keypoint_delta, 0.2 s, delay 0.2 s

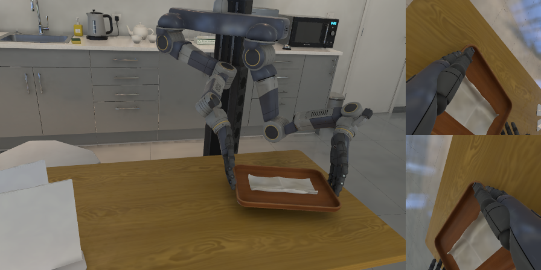R 185 448 846, 91 19 -36, -38 70 -60, 30, tips 55 104 74, 27 144 97, 4 155 100, -18 145 97, -41 123 84. L 386 447 845, -93 19 -33, -36 -71 61, 31, tips 56 -104 74, 27 -144 97, 4 -157 98, -18 -147 95, -40 -125 82. Camera 583, 3 41 91, 100 -7 0

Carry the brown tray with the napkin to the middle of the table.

R508496499499495503506490508t500500500i500499500m499494507r501495506l501495505 L495498497501496501494490507t501500500i500500500m500510512r500507508l500506506
